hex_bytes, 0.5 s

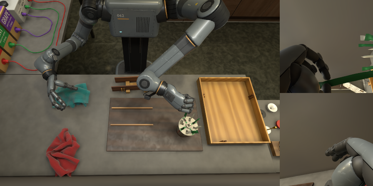R -334 757 321, 80 47 -37, -24 -32 -92, 96, tips 17 -13 122, 29 106 123, 6 107 125, -18 107 121. L 236 670 259, 89 43 14, -30 35 89, 1, tips 17 -32 108, 25 -55 110, 6 -45 65, -13 -42 58. Base. Camera 945, 2 91 41, 100 -2 0

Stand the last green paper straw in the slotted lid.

8008008008008008000008008008008008008008008008008008008008DB8088167537646EBFF1800800800800800800800800800800800800800800800
